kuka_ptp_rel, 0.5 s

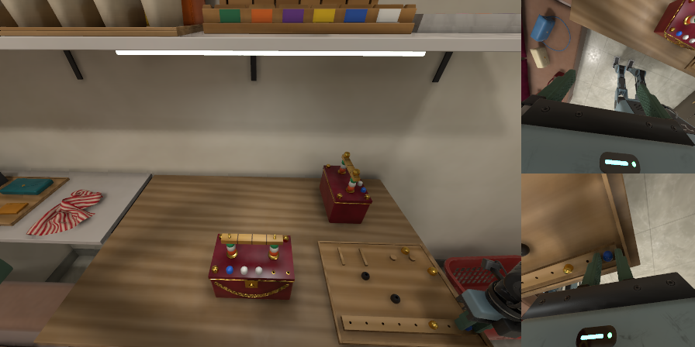R joints 74 96 -96 112 -103 53 -144, 267 -532 814, 0 0 -100, -27 -96 0, 25. L joints 133 69 -75 130 -56 112 -111, 289 301 1205, 0 0 -100, 0 -100 0, 110. Torso joints 473. Base. Head -7 37. Camera 154 -10 1407, 79 -10 -60, -12 -99 0

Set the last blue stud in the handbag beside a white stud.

R: PTP_REL {A1 0.02, A2 0.13, A3 0.07, A4 -0.24, A5 0.86, A6 -0.21, A7 -0.79}
R: GRIP(0.0)
